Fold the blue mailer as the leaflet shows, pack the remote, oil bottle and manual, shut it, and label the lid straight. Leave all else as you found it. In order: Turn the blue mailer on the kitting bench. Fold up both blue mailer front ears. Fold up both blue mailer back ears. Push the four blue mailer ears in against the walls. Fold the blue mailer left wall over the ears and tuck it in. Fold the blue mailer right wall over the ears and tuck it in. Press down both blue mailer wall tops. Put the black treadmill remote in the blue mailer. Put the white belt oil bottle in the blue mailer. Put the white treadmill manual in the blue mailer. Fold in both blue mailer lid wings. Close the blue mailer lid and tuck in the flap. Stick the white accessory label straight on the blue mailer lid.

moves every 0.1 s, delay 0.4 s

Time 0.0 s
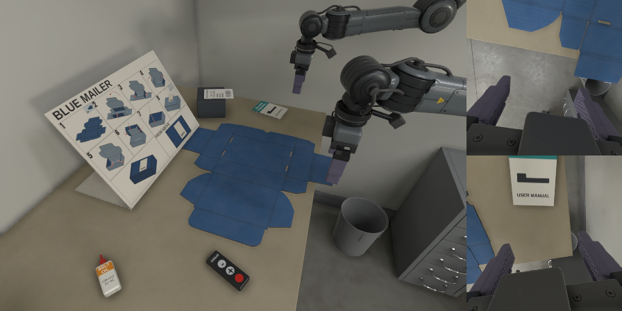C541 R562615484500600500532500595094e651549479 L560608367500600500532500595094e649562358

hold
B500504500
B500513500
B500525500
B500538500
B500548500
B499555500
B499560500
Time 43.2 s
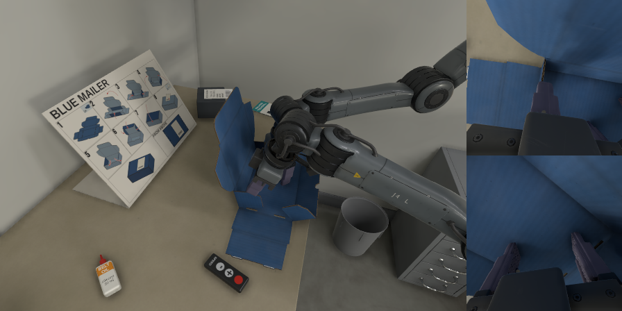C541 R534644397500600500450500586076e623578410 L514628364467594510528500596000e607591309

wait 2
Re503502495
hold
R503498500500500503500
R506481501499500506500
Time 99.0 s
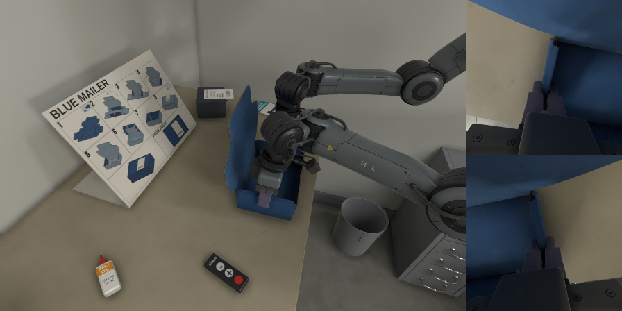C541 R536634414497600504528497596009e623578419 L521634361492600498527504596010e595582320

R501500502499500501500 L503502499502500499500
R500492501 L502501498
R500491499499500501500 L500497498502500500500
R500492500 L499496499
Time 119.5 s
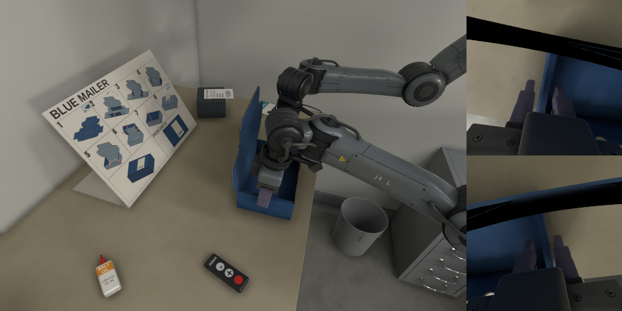C541 R537630413494600503528499596028e624578417 L520629361491600503528500596028e600587315

hold
R501501500501500500472 L500501500500500500472
hold
hold
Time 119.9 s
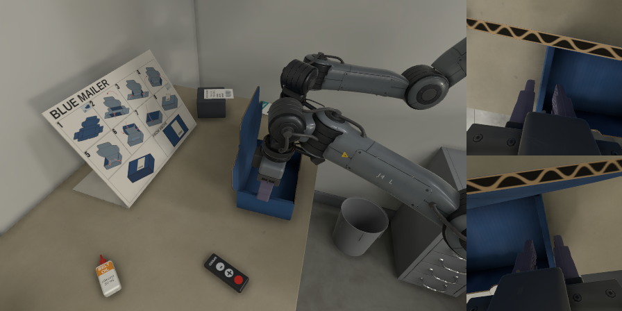C541 R536626413490599505528498596028e624579416 L520625361490599502528501596028e599586313

hold
hold
hold
hold
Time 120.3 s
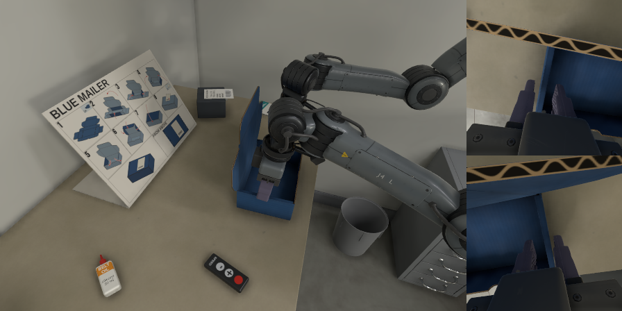C541 R536626413490599506528497596021e625579416 L520625361490599502528501596026e599586313

hold
hold
R499502500 L502502501499500500500
R499506500501500499500 L504505503498500501500
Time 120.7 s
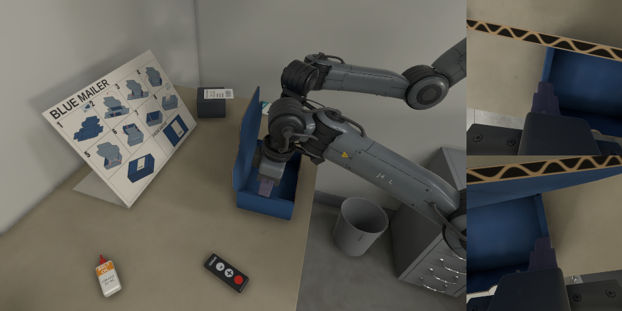C541 R536626413490599506528497596000e625579416 L520625361490599502528501596000e599586313

R500507500 L503507502
R501506499501500500500 L501507501
R501507499 L500507500
R501509500 L500508500
R501512500 L500510499
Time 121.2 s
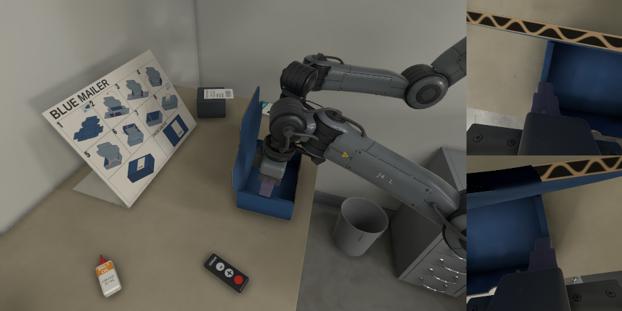C541 R536627413491599507528496596000e624579417 L521627362489599500528503596000e599587313

R501514500 L500513499
R501514500 L500514499
hold
hold
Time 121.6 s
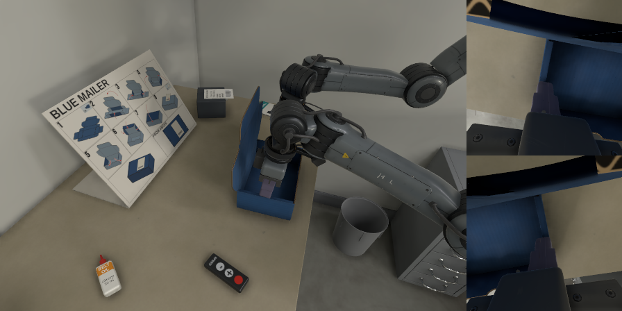C541 R536628413491599507528495596000e624579418 L521628362489599500528503596000e599586313

hold
hold
hold
Le509504501
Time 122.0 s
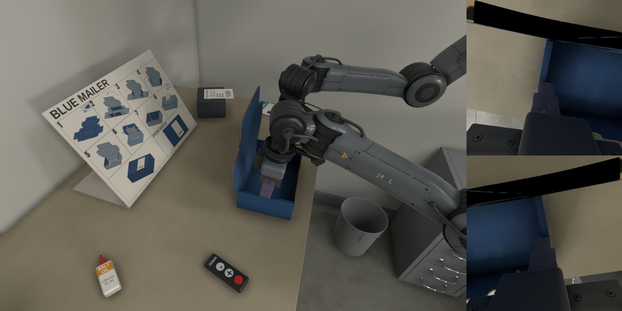C541 R536628413492599508528495596000e624578417 L521628362490599500528503596000e599586314

hold
Re510507506
Re513511504
Re513510504
Re512509504
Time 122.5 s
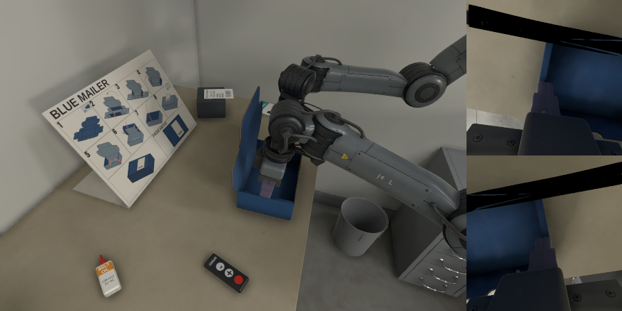C541 R536628413493599507528495596000e624578417 L521628362490599499528503596000e599587314

Re512508504
hold
Re509506503
hold
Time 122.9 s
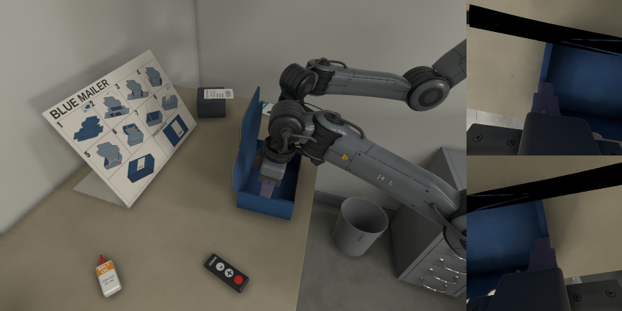C541 R536628413493599508528495596000e627581417 L521628362490599499528503596000e599587314

hold
R503497502 L500496495500501502540
R508482505500500503500e512507504 L499481487500503503540
R521480513500500505500 L497480471501507506540
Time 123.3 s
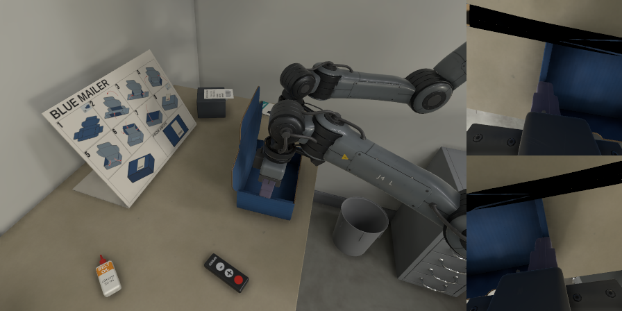C541 R536628413493599507528495596000e629583417 L521628362490599499528503596000e599587314

R534485521501500507500 L496489455501511508540
R542492527502501507500 L498497448501513508540
R542494527502501507500 L497498448500513508527
R540494527502501507500 L492500450500513507500
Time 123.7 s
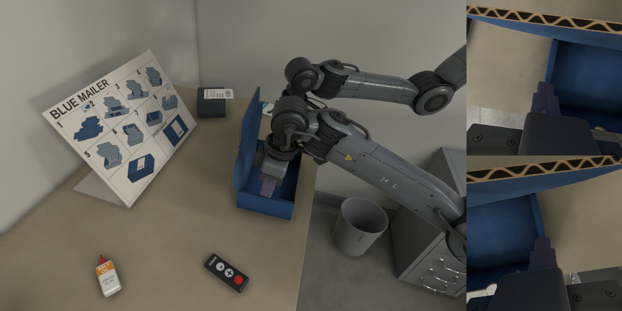C541 R540622416489599507529496596000e635586418 L520622356485599500533505594013e600588308

R539493527501501507500 L487503452499511503500
R540493528501501506500 L478511464498507495500
R539494528502501506500 L467518476496503487500
R537493528502501507500 L461521484496501483500
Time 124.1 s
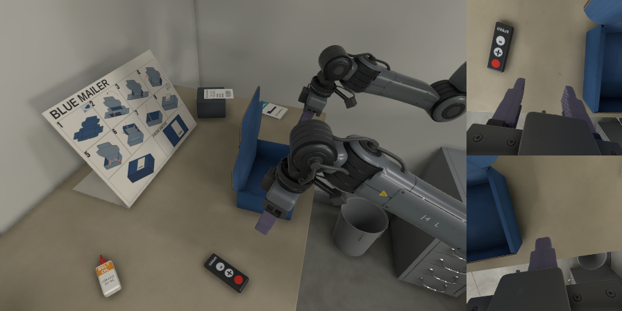C541 R558618427478597510530497595000e656594423 L518621332475597505551509586055e613593300

R539494527502501507500 L464519486496500484500
R540495525501500506500 L480512491497499490500
R537495524501500506500
R524497515
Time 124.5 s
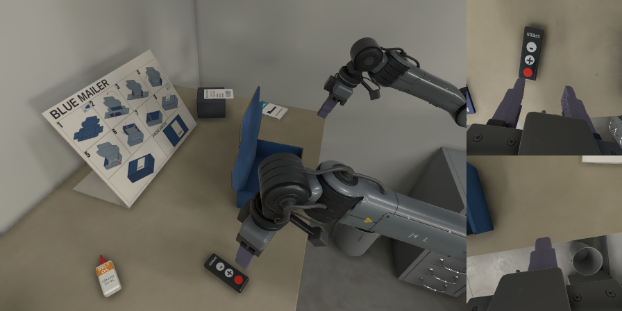C541 R576615440468594512532498595000e677597420 L505628320491600503558503581055e598587304

R508499505501501501500
R498500502 L498500501
hold
hold
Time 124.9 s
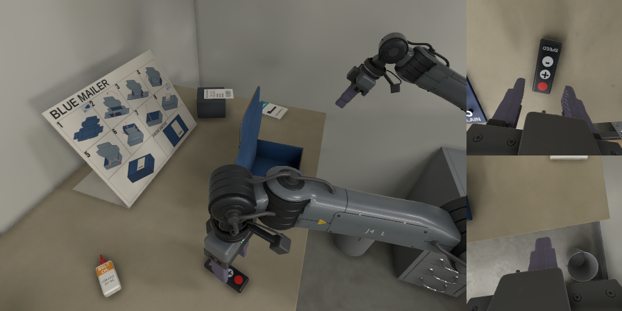C541 R591613449460591513532500595000e688595403 L501631317500600500558500582055e589582305

hold
L496510503
L493520505
L494520505
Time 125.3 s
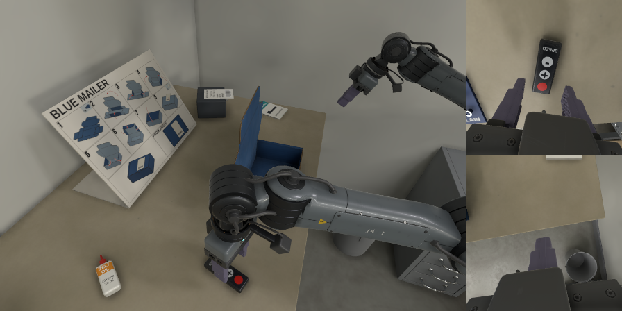C541 R591613450460591514533499595000e689595405 L500631318500600500557500582055e589582305

L497517503
L499514501
L500513500
L500512500
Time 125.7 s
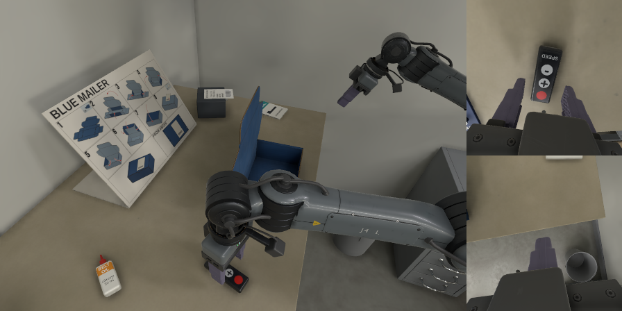C541 R591613450460591514533499595000e689595405 L498637319500600500557500582055e588581307

L500511500
L500507500
hold
hold
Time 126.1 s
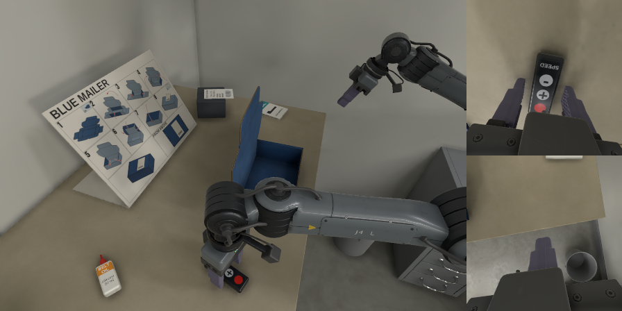C541 R591613450460591514533499595000e689595405 L498643319500600500557500582055e587580308

L500500500500500500497
hold
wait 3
L500500500500500500497
hold
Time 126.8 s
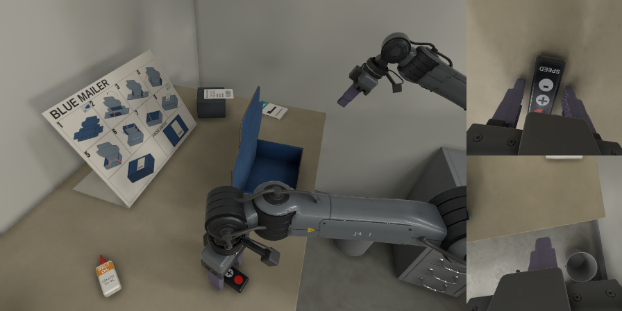C541 R591613450460591514533499595000e688595405 L498645320500600500557500582055e587580308

L500500500500500500497
hold
L500500500500500500497
hold
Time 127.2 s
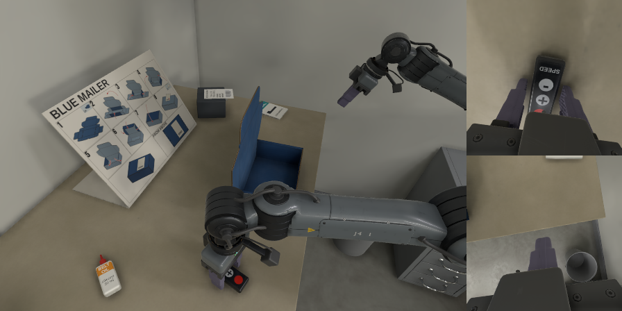C541 R591613450460591514533499595000e688595405 L498645320500600500557500582049e587580308

L500500500500500500497
hold
L500500500500500500497
hold
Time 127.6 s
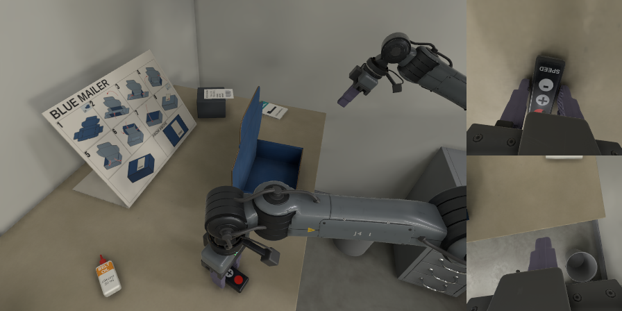C541 R591613450460591514533499595000e688595405 L498645320500600500557500582043e587580308

L500500500500500500497
hold
hold
L500498500
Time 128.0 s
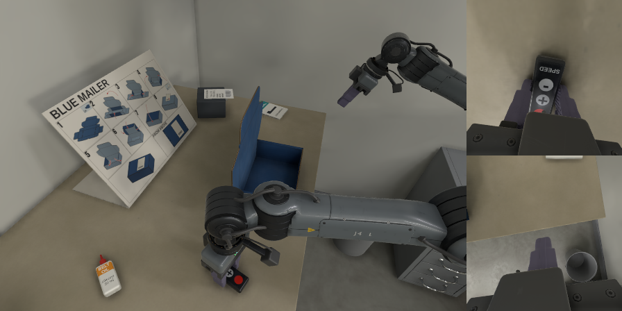C541 R591613450460591514533499595000e688595405 L498645320500600500557500582036e587580308

L500487500
L500475500
L505469501501498503500
L511469502502495506500
L519475504504492508500
L524480507505489511500
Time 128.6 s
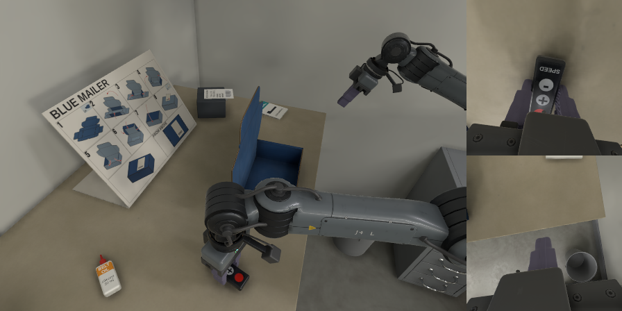C541 R591613450460591514533499595000e688595405 L498637320499600500557500582036e587580307

L527483508505488512500
L527484508505488512500
L527484512505488511500
L526485520504489509500
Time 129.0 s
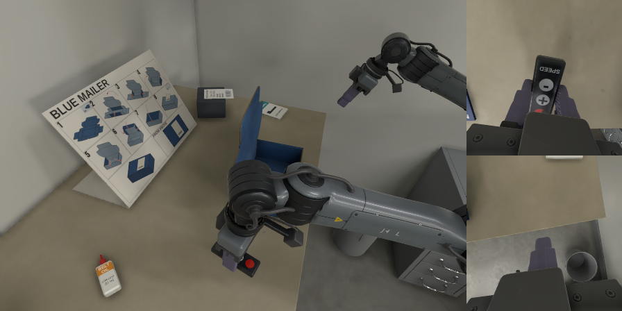C541 R591613450460591514533500595000e688595405 L507626322484599505545503589036e600588305

L521492534502494502500
L514499545500498496500
L510501550499499494500
L510502550498500493500
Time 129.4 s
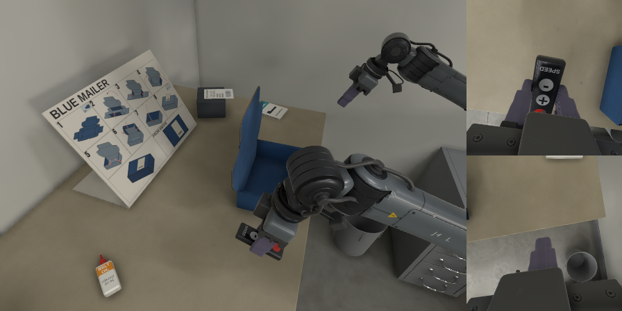C541 R591613450460591514533500595000e688595405 L517620327469595507530503595036e616594299

L510503549498500492500
L510503550499500492500
L510502551499500492500
L510502551499500492500
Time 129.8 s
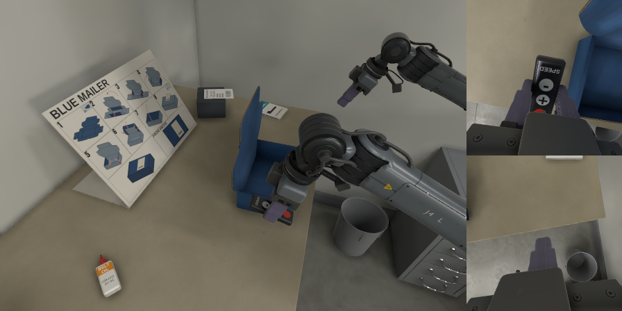C541 R591613450460591514533499595000e689595405 L523620349476597505528502596036e609592301

L510502550499501493500
L510502550499501493500
L510502550499500493500
L509502546499500493500
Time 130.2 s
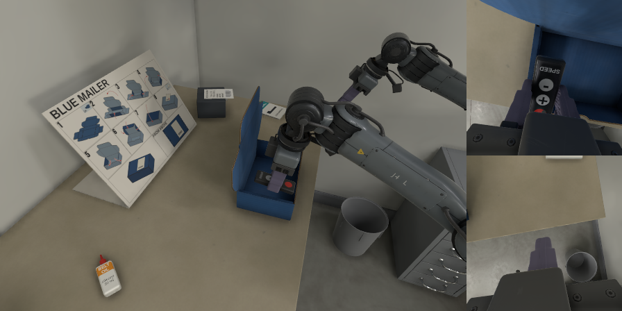C541 R591613450460591514533499594000e689595405 L527621371488599502528501596036e601587315

L506501528499500496500
hold
hold
L500500499
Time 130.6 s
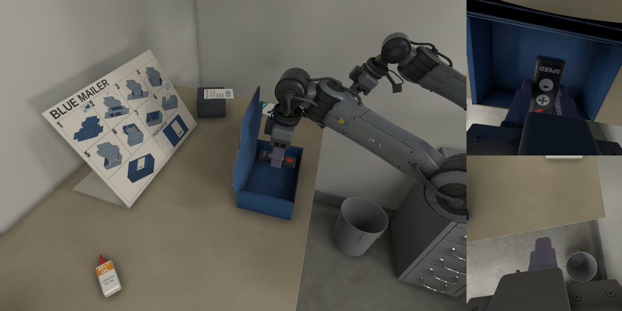C541 R591613450460591514533499594000e689595405 L532622393499600500528500596036e597579332

hold
hold
hold
L499499500
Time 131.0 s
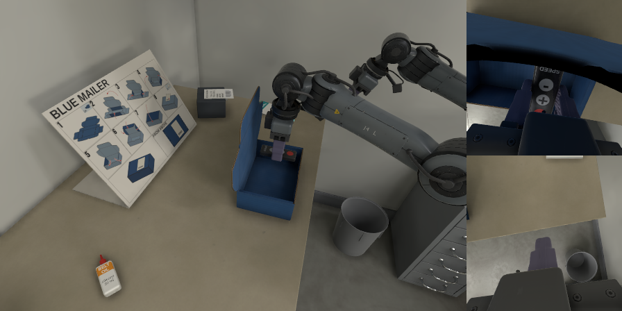C541 R591613450460591514533500595000e689595405 L532622395500600500528500596036e596578334

hold
hold
hold
L496514502
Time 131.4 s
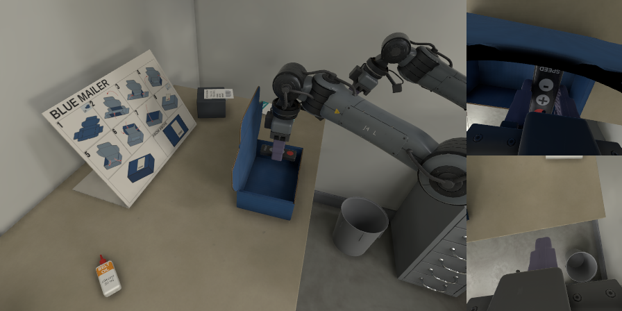C541 R591613450460591514533499595000e688595405 L532622395500600500528500596036e596577334

L493527503
L495532502
L498531501
L500529500
L501524500
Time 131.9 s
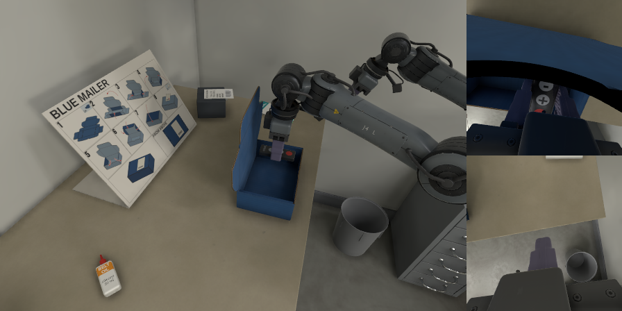C541 R591613450460591514533499595000e689595405 L531627396500600500528500596036e597576336

L500518500
L500512500
L500505500
L500501500
